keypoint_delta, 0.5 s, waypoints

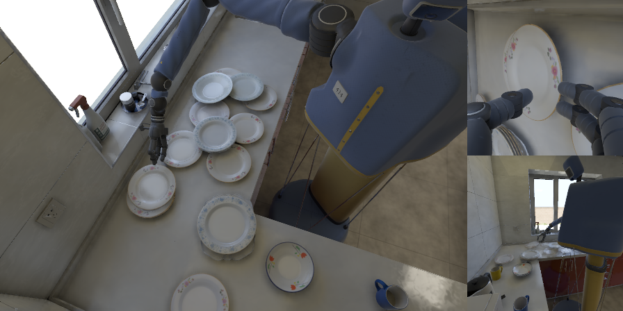R -385 1153 677, -11 73 -67, 11 68 72, 33, tips 0 -29 176, 15 27 178, -15 27 178. Base. Camera 1253, -2 86 51, 100 2 0

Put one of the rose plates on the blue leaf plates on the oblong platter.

R502536520498481487498494488t500501500i500500500m500500500 B500500500
